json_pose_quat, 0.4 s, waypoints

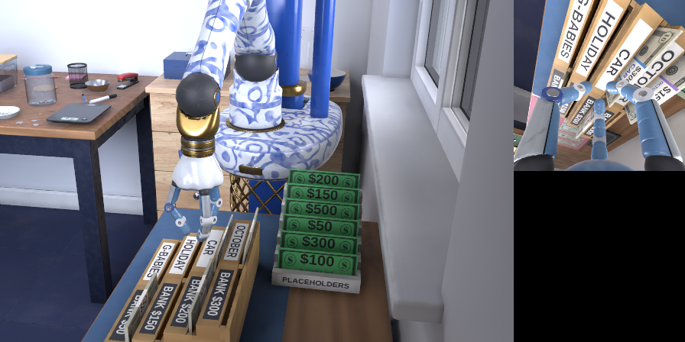R 602 49 138, 7 -1 -100, -15 99 -2, 25, tips 0 -21 146, 18 10 147, -18 11 146. Base. Camera 1454 405 650, -88 -25 -39, -28 96 1
{"arm": {"position": [0.602, 0.049, 0.138], "rotation": [0.035, -0.074, 0.997, -0.006], "gripper": 0.025, "thumb": [0.000, -0.021, 0.146], "index": [0.018, 0.010, 0.147], "middle": [-0.018, 0.011, 0.146]}, "base": [0.000, 0.000, 0.000]}

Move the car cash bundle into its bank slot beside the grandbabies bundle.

{"arm": {"position": [0.526, 0.082, 0.147], "rotation": [0.022, -0.074, 0.997, 0.001], "gripper": 0.026, "index": [0.018, 0.010, 0.146]}}
